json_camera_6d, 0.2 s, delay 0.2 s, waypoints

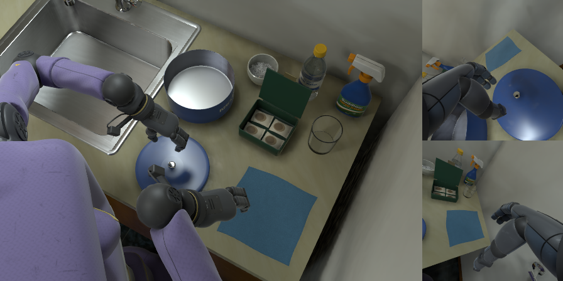R 12 136 891, 2 42 91, 96 -26 10, 83, tips 17 -11 104, 26 92 107, 7 92 107. L -111 2 1145, 1 43 90, -96 -24 13, 48, tips 17 -8 106, 26 -72 107, 7 -72 107. Camera 1161, -2 -42 -91
{"right": {"position": [0.012, 0.136, 0.891], "rotation": [-0.278, -0.869, 0.409, 0.960, -0.259, 0.101], "gripper": 0.083, "thumb": [0.017, -0.011, 0.104], "index": [0.026, 0.092, 0.107], "middle": [0.007, 0.092, 0.107]}, "left": {"position": [-0.111, 0.002, 1.145], "rotation": [-0.275, 0.871, -0.407, -0.961, -0.243, 0.130], "gripper": 0.048, "thumb": [0.017, -0.008, 0.106], "index": [0.026, -0.072, 0.107], "middle": [0.007, -0.072, 0.107]}}

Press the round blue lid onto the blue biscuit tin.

{"right": {"position": [0.011, 0.136, 0.891], "rotation": [-0.278, -0.870, 0.408, 0.960, -0.260, 0.100], "gripper": 0.083, "thumb": [0.017, -0.011, 0.104], "index": [0.026, 0.092, 0.107], "middle": [0.007, 0.092, 0.107]}, "left": {"position": [-0.109, 0.049, 1.174], "rotation": [-0.354, 0.847, -0.397, -0.935, -0.315, 0.163], "gripper": 0.049, "thumb": [0.017, -0.008, 0.106], "index": [0.026, -0.072, 0.107], "middle": [0.007, -0.072, 0.107]}}
